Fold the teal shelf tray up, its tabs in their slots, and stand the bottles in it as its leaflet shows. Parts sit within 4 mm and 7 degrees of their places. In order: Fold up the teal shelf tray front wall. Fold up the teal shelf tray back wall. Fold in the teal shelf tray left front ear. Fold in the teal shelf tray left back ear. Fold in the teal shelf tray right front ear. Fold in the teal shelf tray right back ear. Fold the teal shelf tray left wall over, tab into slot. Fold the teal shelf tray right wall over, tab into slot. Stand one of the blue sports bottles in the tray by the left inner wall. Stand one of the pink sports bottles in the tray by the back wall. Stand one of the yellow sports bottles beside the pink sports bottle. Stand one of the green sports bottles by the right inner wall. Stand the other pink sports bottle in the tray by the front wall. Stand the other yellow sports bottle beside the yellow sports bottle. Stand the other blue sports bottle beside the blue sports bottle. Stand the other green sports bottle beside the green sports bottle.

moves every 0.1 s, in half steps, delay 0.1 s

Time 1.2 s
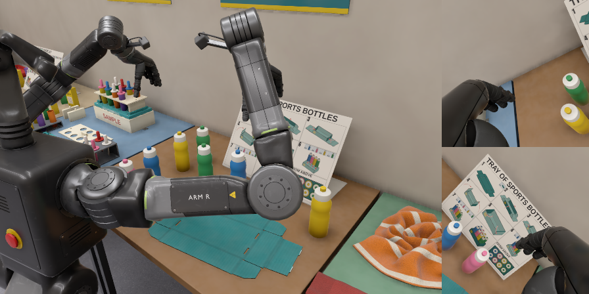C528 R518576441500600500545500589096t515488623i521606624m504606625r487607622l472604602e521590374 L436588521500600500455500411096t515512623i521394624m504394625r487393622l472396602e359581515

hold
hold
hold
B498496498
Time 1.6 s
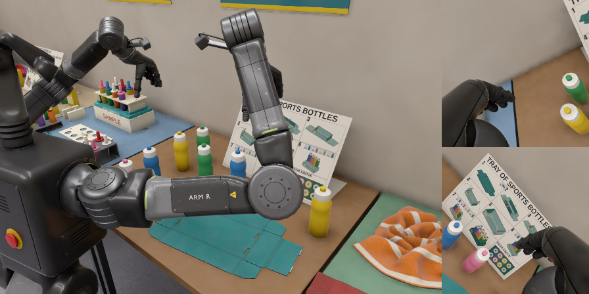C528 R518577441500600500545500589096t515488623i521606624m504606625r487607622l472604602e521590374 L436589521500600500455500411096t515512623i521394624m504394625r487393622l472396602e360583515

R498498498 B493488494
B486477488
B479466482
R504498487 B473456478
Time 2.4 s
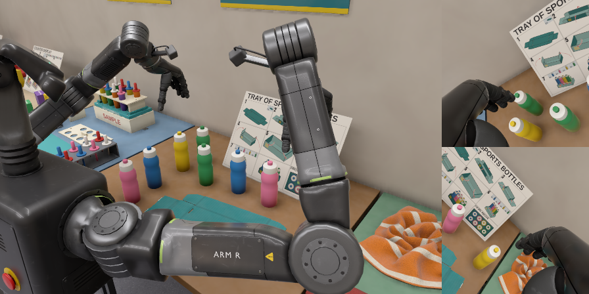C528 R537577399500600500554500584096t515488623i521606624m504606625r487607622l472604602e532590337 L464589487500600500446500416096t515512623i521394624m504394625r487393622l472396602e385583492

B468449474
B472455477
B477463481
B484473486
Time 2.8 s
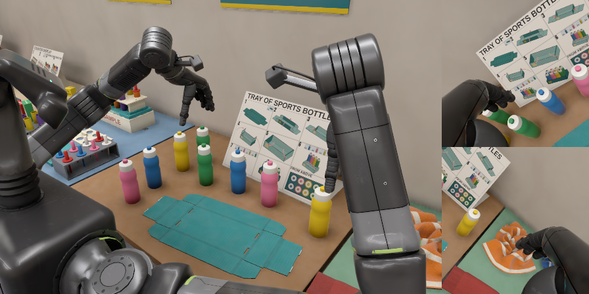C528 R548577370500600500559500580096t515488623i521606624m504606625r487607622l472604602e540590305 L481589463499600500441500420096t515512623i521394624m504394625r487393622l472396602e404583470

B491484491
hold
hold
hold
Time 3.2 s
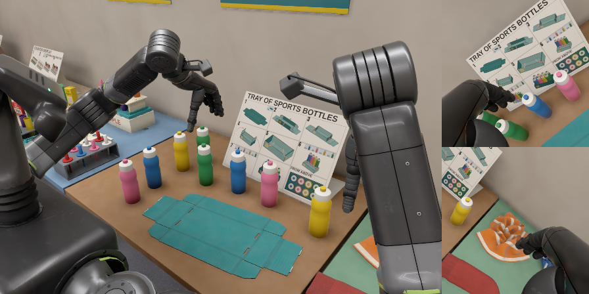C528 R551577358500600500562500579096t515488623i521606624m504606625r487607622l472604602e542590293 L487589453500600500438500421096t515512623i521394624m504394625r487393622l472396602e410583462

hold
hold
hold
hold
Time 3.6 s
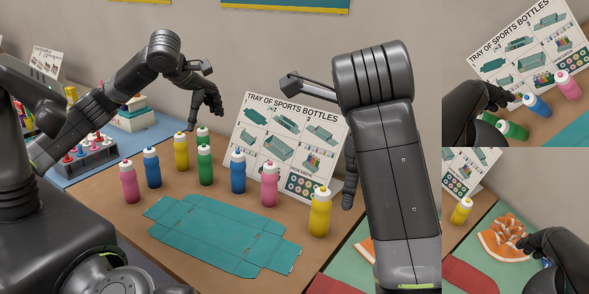C528 R552577359500600500562500579096t515488623i521606624m504606625r487607622l472604602e541590293 L487589453500600500438500421096t515512623i521394624m504394625r487393622l472396602e411583462

hold
L496498503
R498498498
Ri501500500m501500500r500484501l500495502
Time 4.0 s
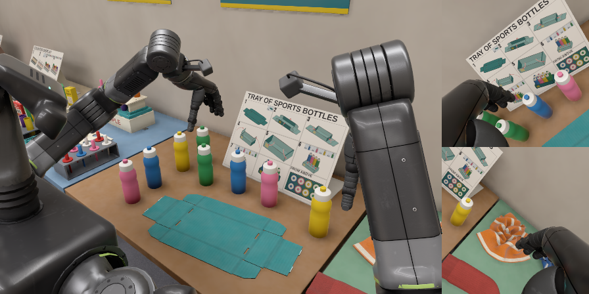C528 R551577359500600500562500579096t515488623i521606624m504606625r487607622l472604602e542590293 L487589454500600500438500421096t515512623i521394624m504394625r487393622l472396602e411583462

Ri502500500r500456492l502471507
R496496501i502500500m502500500r502439465l506443491 L496498499
Rr503455448l507443463
Rl504470455
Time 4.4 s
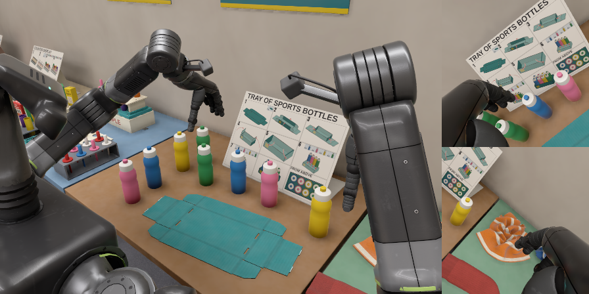C528 R552577359500600500562500579096t515488623i523605624m506606625r489548599l476555602e541590293 L487589453500600500438500421096t515512623i521394624m504394625r487393622l472396602e411583462

Rl500494469
Rl500500491
Rr500500496l501500496
Li499500500m500504500
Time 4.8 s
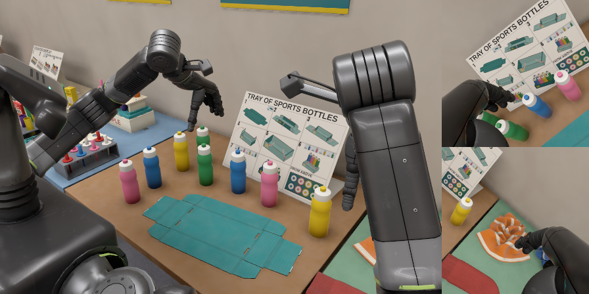C528 R552577359500600500562500579096t515488623i523606624m506606625r490540570l478539562e541590293 L487589453500600500438500421096t515512623i521394624m504394625r487393622l472396602e411583462

Rr500500498 Li498500500m500524497r500516501l500505502
Rr500500499 Li496500500m501550480r500544493l502529507
Li495500500m502553456r502561465l506557491
Lm502532458r503546448l507557463
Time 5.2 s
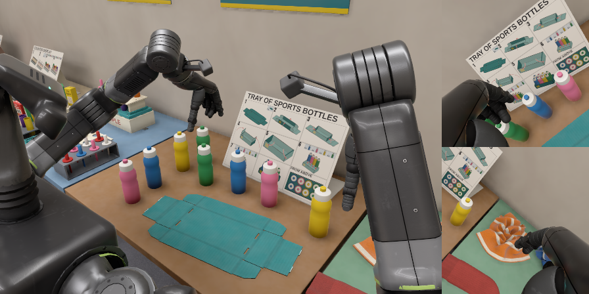C528 R552577359500600500562500579096t515488623i523606624m506606625r490540567l479539560e541590293 L487589453500600500438500421082t515512623i518395624m505436613r487428618l473417609e411583462

Lm501511476r502517459l504530455
Lm500502493r501503483l500506469
Lm500501495r500500497l500500491
R496498501t500502500i500495501m500498500 L496500499t500499501i500502501r500500496l501500496
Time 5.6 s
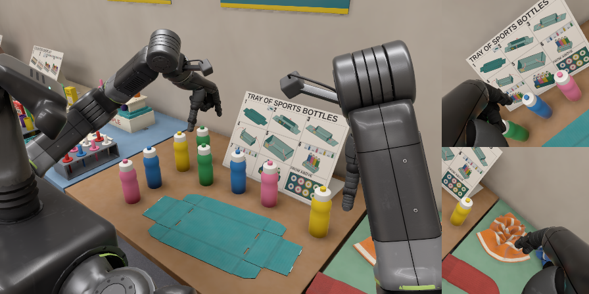C528 R552577359500600500562500579096t515488623i523606624m506606625r490540566l479539560e541590293 L487589453500600500438500421071t515512623i515396624m506456578r490460570l478461562e411583462

R489512514500492500500t500507501i500490501m500493500 L489522488502506498500t500493501i500507501e483506509
R476532535500480500500t500512501i500486501m500488500 L480552471502512498500t500488502i500512501r500500497e465506517
R466552554500470500500t500514501i501489500m500488500 L474578460502516498500t500486501i500512496e449506522
R460562565500462500500i501496500m500490500 L468590453501518496500i500511491e445514523
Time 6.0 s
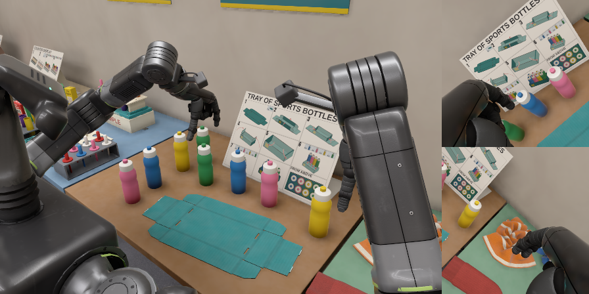C528 R549582364500600500554500584082t515498624i523592626m506597625r490540566l479539560e542591293 L485596449501600501434501425057t515504625i515407626m506456575r490460567l479461560e407584464

R459568569500460500500t500502500i500498500m500495500 L468598451501520496500i500508489e457534521
R457570574502460500500t500501500m500499500 L468598449501522496500t500499496
R457572574502458500500t500507500i500495500m500497500r500501498l500500499 L468600449503522495500t500494492i500503493
R457570574502458500500t500501500i500501500m500499500r500501500 L468598449503520495500t500495493i500502496
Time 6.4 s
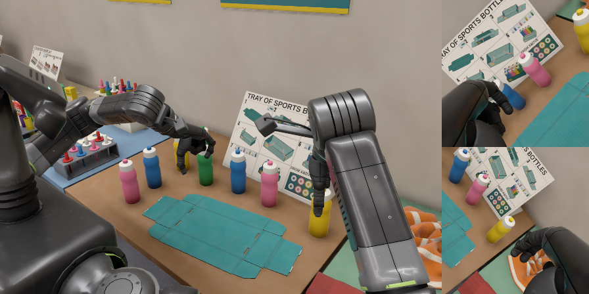C528 R542594376500600499532501595071t515503625i524589626m506590625r490540566l479539560e542596294 L480614441504600502425504434044t515496624i515418615m506456575r490460567l479461560e398590468

R459568571502458502500i500501500 L468598449501520496500t500496493
R457570574500458502500t500498500r500500501 L468598449501520496500t500496492
R457570572500460500500 L468598451503520495500t500497496i500501500
R459568571502460500500 L468596453504520497500t500496501i501505499m500500498r500500498l500500499
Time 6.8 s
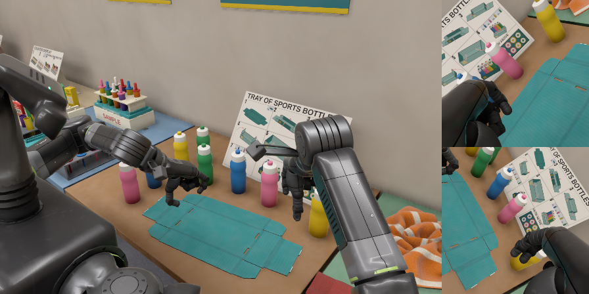C528 R532611393500600499498501600069t515505625i524589626m506589625r490541566l479539559e545601302 L473638429508600504416509447035t516488612i515420611m506456575r490460567l479461560e393604470

R459570571502460500500l500500501 L470600453502520498500t500499498i500499500m500500499r500500499
R459568571502460500500e504530562 L473598456501518496500i500498500
R457570572500460500500 L479598467501514496500i499497500m500500501r500500501l500500501
R459568571502460500500 L487586484
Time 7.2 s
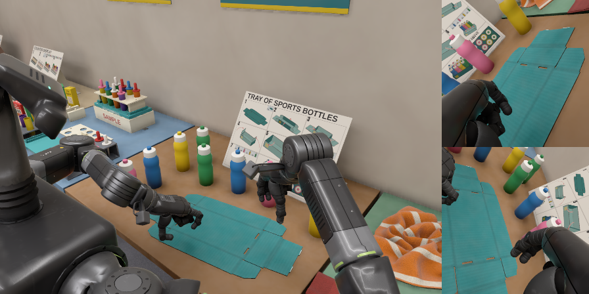C528 R524626408500600500469500595069t515505625i524589626m506589625r490540566l479539560e546608315 L468659419511599505409512459033t516486610i516420610m506456574r490460566l479461559e390618468

R457570572502460500500 L493558495500502500500
R457570572502460500500
R459568571502460500500 L498500500
R461568569500460500500
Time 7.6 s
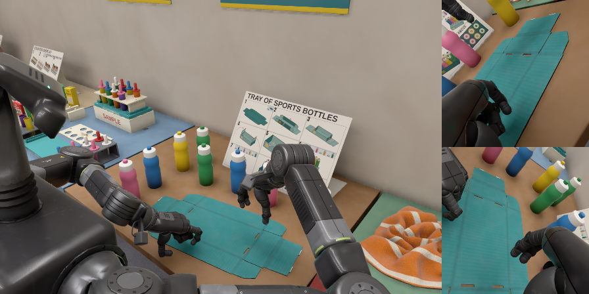C528 R515642424500600500443500582069t515505625i524589626m506589625r490540566l479539560e544616331 L467669418511599505409512461033t516486610i515419610m506456574r490460566l479461560e386626466

R459574569500460500500 L498498498
R460578565502462500500
R472582546502472500500
R485582525502486498500e481530526
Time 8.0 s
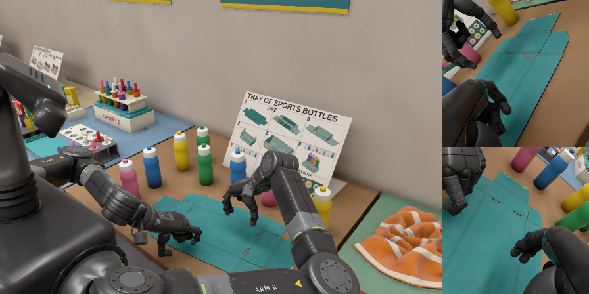C528 R508656436499600500424500565069t515505625i524589626m506589625r490540566l479539560e538624348 L467669418511599505409512461033t516486610i515419610m506456574r490460566l479461560e386626466

R495558507502496498500
R498522498
hold
hold
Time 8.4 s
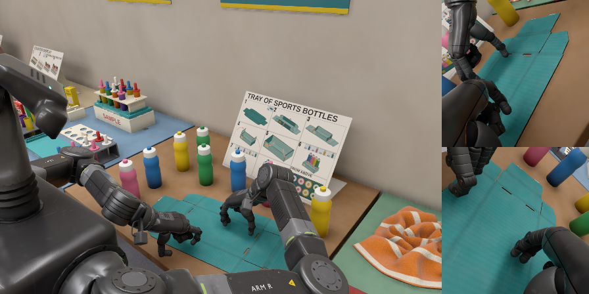C528 R506668439500600500420500560069t515505625i524589626m506589625r490540566l479539560e535628351 L467669418511599504409512461033t516486610i515419610m506456574r490460566l479461560e386627466

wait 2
R500496500
R500494498
R498494498
hold
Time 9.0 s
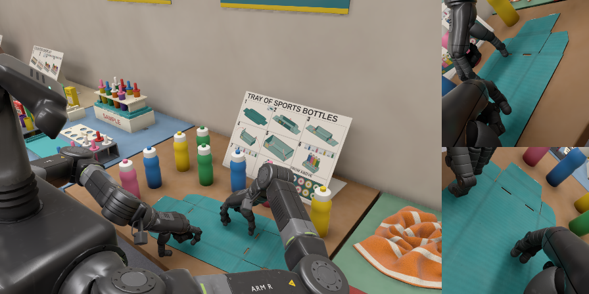C528 R506667439500600500420500560069t515505625i524589626m506589625r490540566l479539560e535628351 L467669418511599504409512461033t516486610i515419610m506456574r490460566l479461560e386627466

hold
R498504498
R500520498
R500530498 L500496498
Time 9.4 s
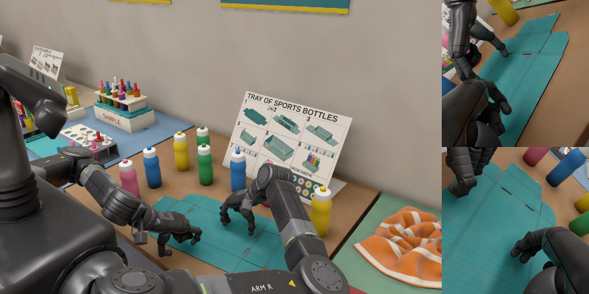C528 R506668439500600500420500560069t515505625i524589626m506589625r490540566l479539560e535628351 L467669418511599504409512461033t516486610i515419610m506456574r490460566l479461560e386627466

R500524500
R500524498 L500498500
R502528498
R502530491
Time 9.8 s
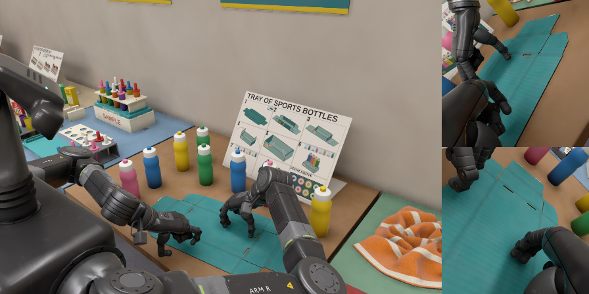C528 R505670440500600501420499560069t515504624i524588626m506588625r490540566l479539560e535630351 L467668418511599505409512461033t516486610i515419610m506456574r490460566l479461560e386626466

R502532479
R503532465496498501500m500502501
R504532450496498503500t501501500i501500500m501501501
R507532442
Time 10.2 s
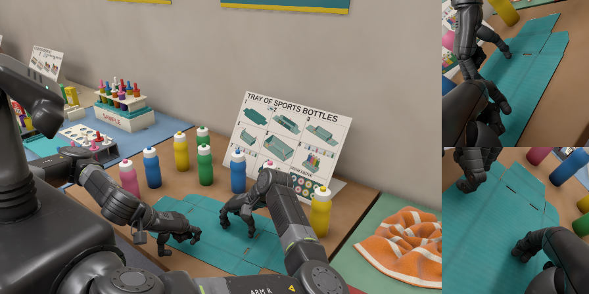C528 R506670437501600502420500560066t509509624i523590625m505591625r490540566l479539560e536630349 L467669419511599504409512461033t516486610i515419610m506456574r490460566l479461560e386627466

R507534442t509495501i501499500m502498501
R505534454t510493501i500499500
R502532471t512492502m501497501
R501534485t514490502i500498500m501496501
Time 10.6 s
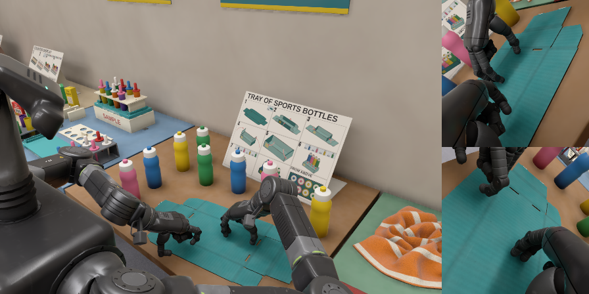C528 R506670429501600503420499559064t508511623i524589625m506591625r490540566l479539560e538631341 L467668418511599504409512461033t516486610i515419610m506456574r490460566l479461560e386627466

R502534498t515489501i500499500
R502534502t516489500m501496500
Rt517490500
R505534493t516491500m499500501
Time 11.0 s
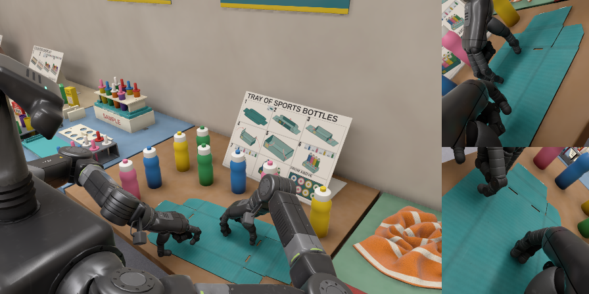C528 R506670431501600502419500559066t512506624i524588625m508587625r490540566l479539560e538630343 L467668418512599505409512461033t516486610i515419610m506456574r490460566l479461560e386627466

Rt515492500i499501500m498501501
Rt515492499
Rm498502501 L504504501
Rt502500500i500499500m499501500 L510518508
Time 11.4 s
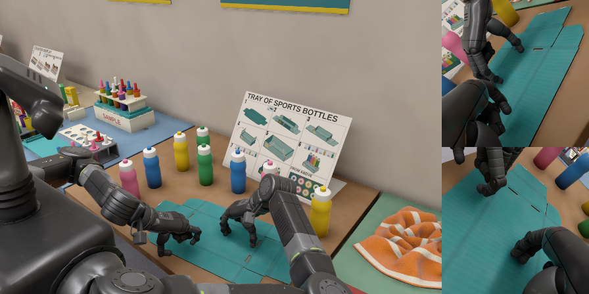C528 R506670431500600502419499559072t522500624i523588625m507587625r490540566l479539560e537631343 L467668418512599505409512461033t516486610i515419610m506456574r490460566l479461560e386627466

Rt494507501i500496500m499496500r500500498l500501498 L511528512
Rt494510501i500495500m499495500r500500497l501500497 L508528511
Rt494509501l501500497 L505520507
Rr500500497l501500497 L508510509
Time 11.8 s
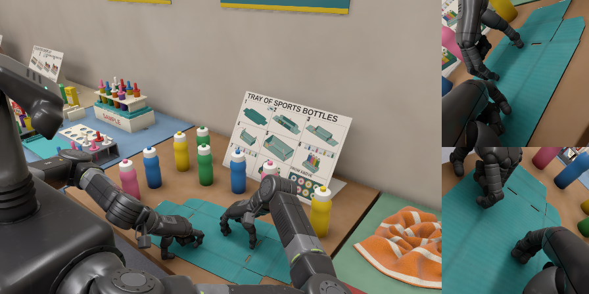C528 R506670431499600501420499560072t521500624i523588625m507587624r490540564l479539558e537631343 L468673420512599505409512461033t515486610i515419610m506456574r490460566l479461560e385629466

Rr500500497 L509506513t500501500
Rr500500497l500500498 L509506513
Rr500500497l500500498 L506502511
L506494509502500500500e503488504
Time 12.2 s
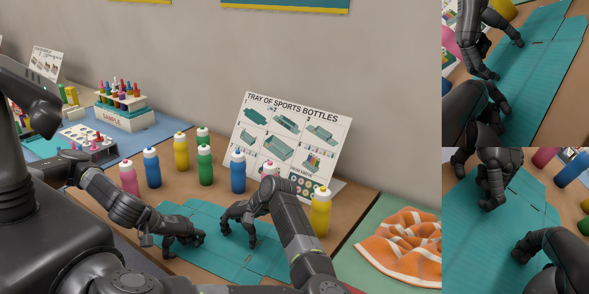C528 R506670431499600501420499560072t520500624i523588625m506587624r491540561l479539555e537631343 L469673421511599504409512461034t517487609i515419610m506456574r490460566l479461560e385629466

L503490506t498499501
Rr499501498l500501499 L499492496
R505534493 L495498493t497498500
L496508493t497498499
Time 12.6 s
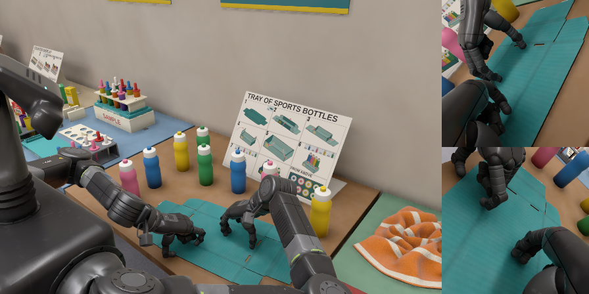C528 R506670431499600501420499560072t520500624i523588625m507586624r490541558l479540553e537631343 L469672421512599505409513461034t516487610i515419610m506456574r490460566l479461560e385627466

Rr500501499l500501499 L500514498t499500499
L505512507
L509506513t501501500
L508504511t501501501
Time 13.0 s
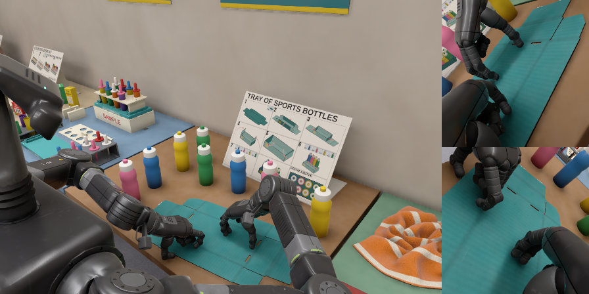C528 R506670431499600501420499561072t520500624i523588625m506586624r490542557l478541552e537631343 L469674421512599505409513461033t515486608i515419610m506456574r490460566l479461560e385628466

L508504509t501500502
L505502507
L505500507502500498500
L505492507504500491500t499499501
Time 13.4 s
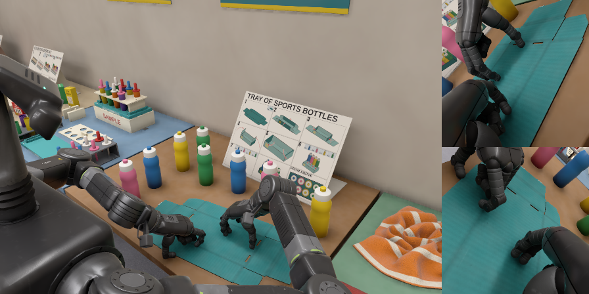C528 R506670431499600501421499561072t520500624i523588625m506586624r490542557l478541552e537631343 L469673421511599505409512461035t516487609i515419610m506456574r490460566l479461560e385628466

L505482507505500485500
L505472507507500482500
L506466511507500484500t498497499
L511466514503500493500t497496498e500478508
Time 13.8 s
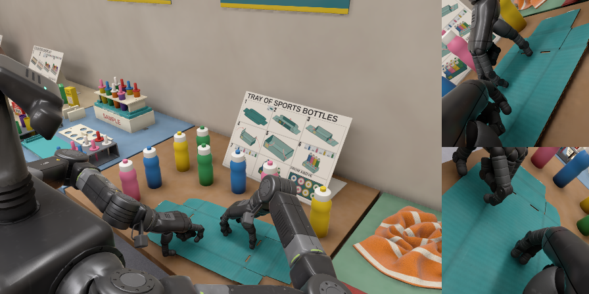C528 R506670431499600501421499561072t520500624i523588625m506586624r490542557l478541552e537631343 L470669422521597509410523462037t517489611i515419610m506456574r490460566l479461560e383629466

L513470516500500502500
L511478512t496495497
Lt496494497
hold
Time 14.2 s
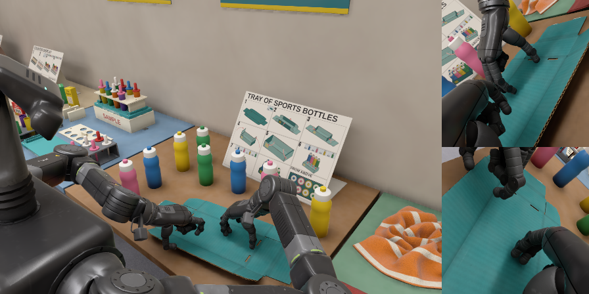C528 R506670431499600501421499561072t520500624i523588625m506586624r490542557l478541552e538631343 L470665423521597509410523462036t517489611i515419610m506456574r490460566l479461560e383625467

Lt497495497
Lt497495497
L513488514498498502500
L518478521497498507500t496495497
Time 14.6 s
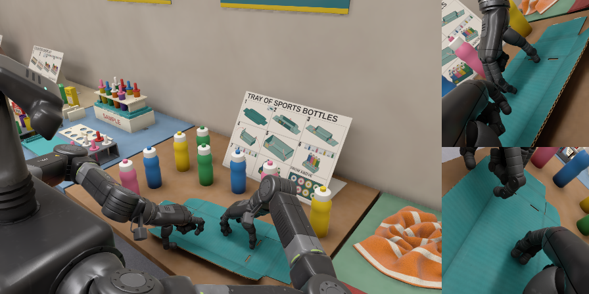C528 R506670431499600501421499561072t520500624i523588625m506586624r490542557l478541552e538631343 L470665423521597509410523462035t517488610i515419610m506456574r490460566l479461560e383625467

L524474530496500509500
L528476537496500511500t496495497
L531484543498500509500
L531492545t496496498
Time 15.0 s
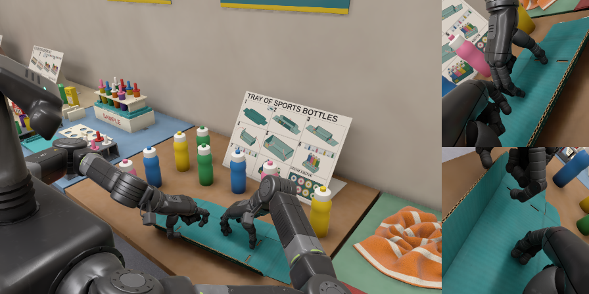C528 R506670431499600501421499561072t520500624i523588625m506586624r490542557l478541552e537631343 L473661428514599506409516461033t516486608i515419610m506456574r490460566l479461560e384620468

L531506545t497497499
L529518543t498498500e494498501
L527524542t499499500e496500499
L526522540t499500501e496500501
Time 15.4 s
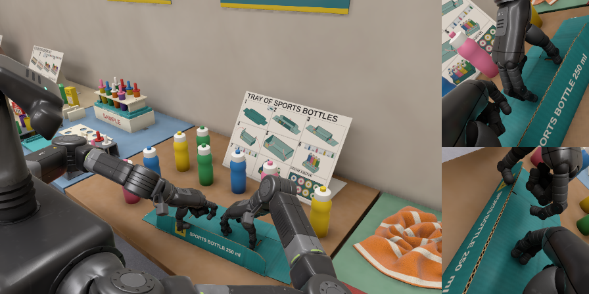C528 R506670431499600501421499561072t520500624i523588625m506586624r490542557l478541552e538631343 L479662436513599506409515461031t515484607i515419610m506456574r490460566l479461560e384618469

L521524533
L518522527t499501502
L512518520t499501502
hold
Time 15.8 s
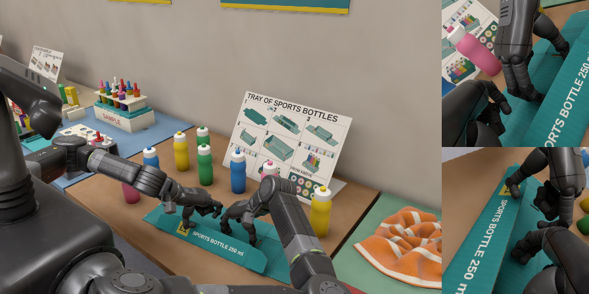C528 R506670431500600501421499561072t520500624i523588625m506586624r490542557l478541552e537631343 L482665441513599506409515462033t517486608i515419610m506456574r490460566l479461560e384619469

L504498507
L500472498t497499502
R505536493 L497446496t497499502
Rr500501500 L500432498t497499501
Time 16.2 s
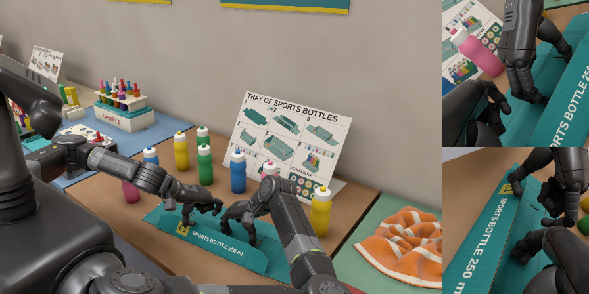C528 R506670431499600501421499561071t520500624i523588625m506585624r490542557l478541552e537631343 L482661440513599506409514461034t516487610i515419610m506456574r490460566l479461560e385618469

R505534493 L502448502
Rm500497501 L502476502t500500499
hold
hold
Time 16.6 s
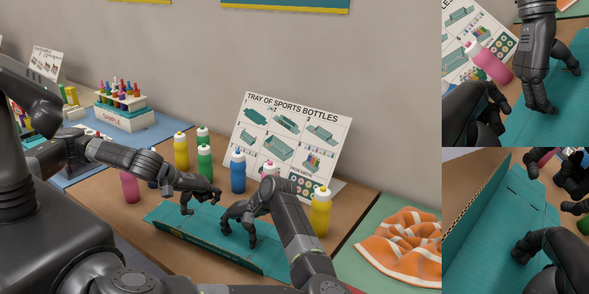C528 R506670431499600501421499561071t521500624i523588625m507585624r490542557l478541552e537631343 L481653441514599506409515461033t514486610i515419610m506456574r490460566l479461560e385613470

Lt501501500
hold
L504502501
hold
L504502501
hold
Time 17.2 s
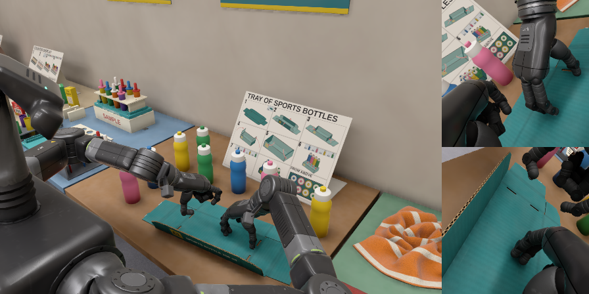C528 R506670431499600501421499561071t521500624i524588625m507585624r490543557l478541552e537631343 L482653441514599506409515461034t515487610i515419610m506456574r490460566l479461560e385613470

Rt495508501r500500501l501500501
Ri500496501l500500501 Lt500499499i500502498
R505526493t495507501i500497501m500499501r500499501l501500501 L516500528495496507500t500498500i500503500l500500499e505484503
R504514491t495505500i500500501m500502501r500498503l500500502 L531498565491492516500t500500499i500501499
R502498491t494503500i500502500m500504501r500499503l501497504 L546492597489488525500t500498499i500502499
R500482492t495501500i500502500m500504501r500497504l500499503 L549492604487488527500t501494499i501505499m500500498r500500497l501499498
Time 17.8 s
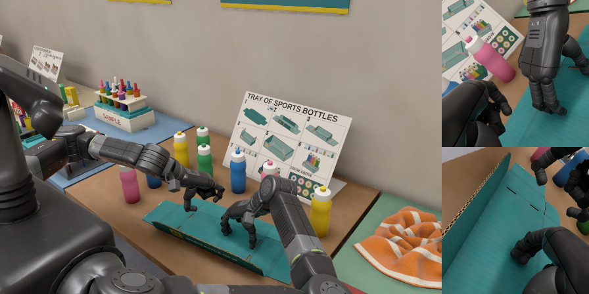C528 R506670431499600501421499561071t520501625i523588626m507586625r490542559l479541553e538631342 L483653444510599504409511459032t515486609i516422610m506456574r490460566l478461560e387610470

R491472483t496500499m500504500r500498503 L541514592488490523500t500499500i500499500m501500500r500500499l501500500
R478472472t497500499r500499503l500500502 L528544570491492518500t500501499i500498499m500500501
R471488465500500498500m500501500 L514570540496494511500m500500501r500500501
R473506467t499500500l500500502 L505582515r500500501l500500501e513532491
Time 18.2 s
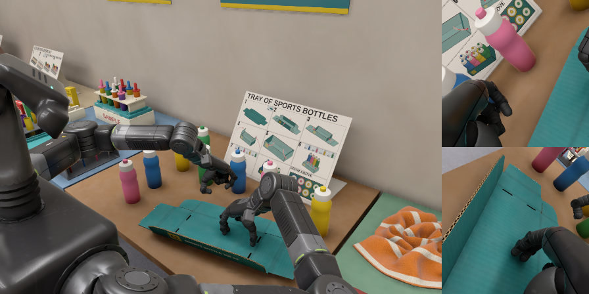C528 R505666427499600500420499560073t515503624i524590626m507591625r490539564l478540557e539629340 L492657466491599494413489452029t516484608i516422608m507456574r490460565l479461559e396608469

R481524477t501500500m500499500r500501501l500500502 L498564502
R492532489 L498528500
R497532496r500501501
R500526498 L498500498
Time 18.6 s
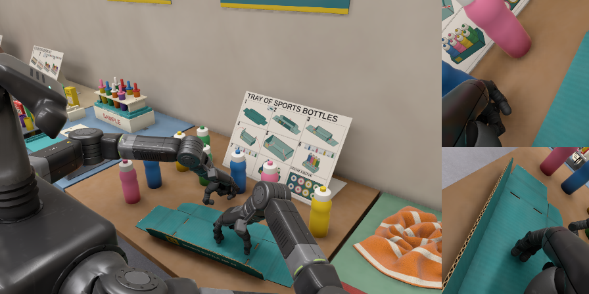C528 R501670422500600500420500560073t514503624i524590626m507591625r490540565l478539559e539631336 L493669468489599494414487451030t516484607i516422608m506456574r490460566l479461560e398613467

R500530498
R500532498m499501501
R502534498t501501501
Ri500502500m499502501
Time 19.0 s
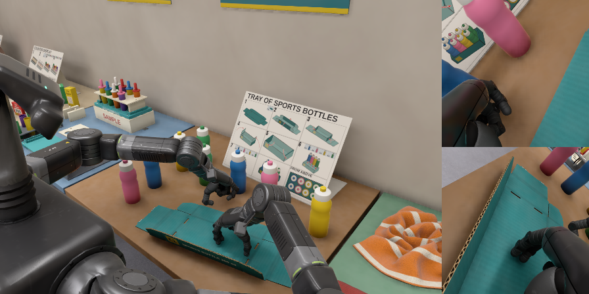C528 R501670423500600501420499560073t514502624i524589626m507589625r490540566l478539560e539632336 L493669468489599494414488451030t516484607i516422608m506456574r490460566l479461560e398613467

Rt501502501
R501534496498502500500m499503501
Ri500503500
Rm499504501
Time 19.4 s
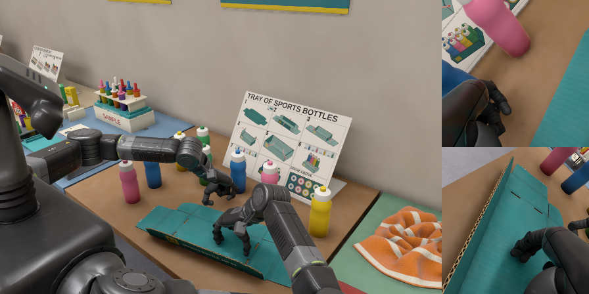C528 R501670423500600501420499560073t514502624i524589626m507589625r490540566l478539560e539632336 L493669468489599494414488451030t516484607i516422608m506456574r490460566l479461560e398613467

Rt502503501i500504499
Rm498504501
L501498504
Rt502504501i500499501m498505502
Ri500498501
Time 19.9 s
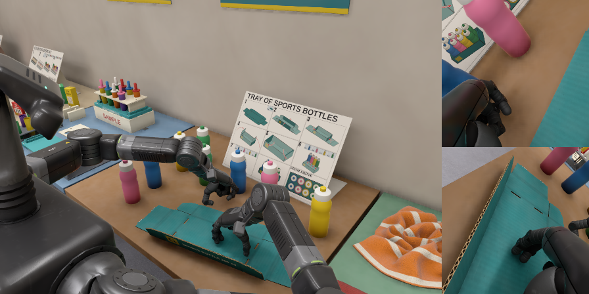C528 R501670423501600501420500560075t514501624i524593625m506589624r490540566l478539560e539632336 L492669468490599494414488451030t516484607i516422608m506456574r490460566l479461560e398613467

Rm498506502
Rt502503500m499503501
Rt501506500i500496500m500499500r500500499l501500499 L495506495500498500500
Rt501511500i499494500m500497500r500500497l501500497 L477520476500492500500
L466534464500488502500
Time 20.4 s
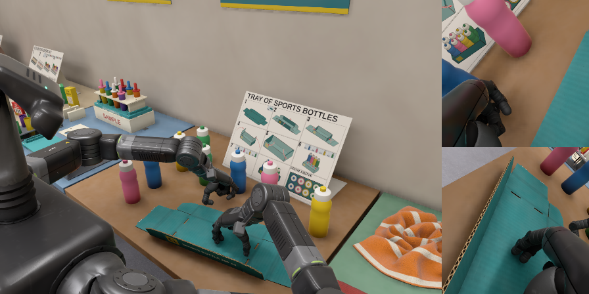C528 R501670423500600501420499560074t514501624i524592625m507589625r490540566l479539559e539632336 L492669467490599494414488451030t516484607i516422608m506456574r490460566l479461560e398613468

Rt501509501m500499501r500500497l501500497 L476534470
Rt501507501i499496501r500500497 L491524485
Rt501506501m500500501r500500497l500500498 L496512493
Rt501505501i500497501m500501501r500501498l500501499 L493508487
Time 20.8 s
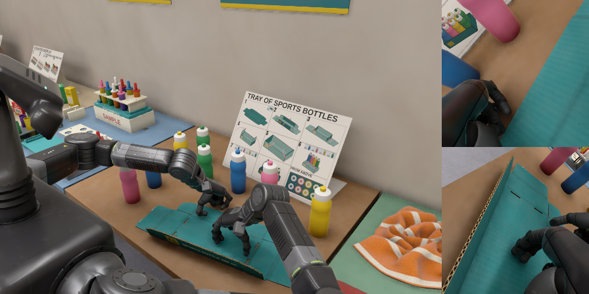C528 R500670423500600501420499560074t514501624i524592625m507588624r490540562l479539556e539632336 L487674462490599494417488446030t516484607i516422607m506456574r490460566l479461560e395616468

Rt501504501i500498500r499501500 L491508483
Rr499501501l500500501 L491504485
Rr500500502 L496496491i500501502
L502492498
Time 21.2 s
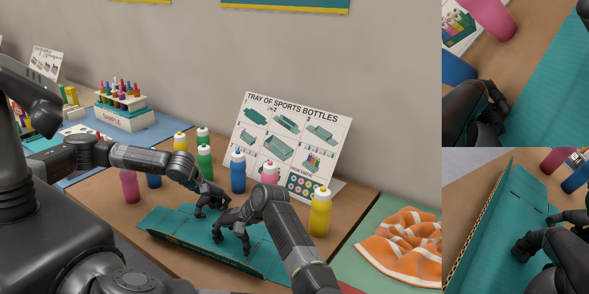C528 R500670423500600501420499561074t514500624i524592625m507588624r490541561l479540555e539632336 L486674460490599494417489446032t516484607i516419607m506456574r490460566l479461560e393617468

Rl500500501 L508492509i500505501
L512498518i501505499
Rr500500501 L511510514
L505518505i500500499
